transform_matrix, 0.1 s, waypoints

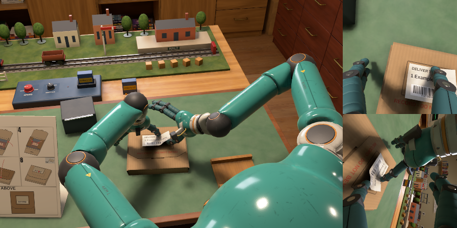R 557 -131 118, 86 22 -46, 45 11 89, 126, tips 0 -73 145, 12 72 146, -12 72 147. L 628 -72 40, 34 -18 -92, -45 -90 1, 126, tips 0 77 145, 12 -74 147, -12 -74 147. Base. Camera -163 404 920, 60 -48 -65, -63 -78 0
right matrix: -0.243 0.446 0.861 0.557 0.970 0.110 0.217 -0.131 0.002 0.888 -0.460 0.118; gripper: 0.126; thumb: 0.000 -0.073 0.145; index: 0.012 0.072 0.146; middle: -0.012 0.072 0.147
left matrix: 0.828 -0.446 0.340 0.628 -0.409 -0.895 -0.177 -0.072 0.383 0.007 -0.924 0.040; gripper: 0.126; thumb: 0.000 0.077 0.145; index: 0.012 -0.074 0.147; middle: -0.012 -0.074 0.147
base: 0.000 0.000 0.000

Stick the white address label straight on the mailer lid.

right matrix: -0.243 0.448 0.860 0.557 0.970 0.109 0.217 -0.131 0.004 0.887 -0.461 0.118; thumb: 0.000 -0.072 0.146; index: 0.012 0.072 0.147
left matrix: 0.831 -0.444 0.335 0.628 -0.411 -0.896 -0.169 -0.072 0.375 0.003 -0.927 0.044; thumb: 0.000 0.074 0.146; index: 0.012 -0.073 0.146; middle: -0.012 -0.073 0.147
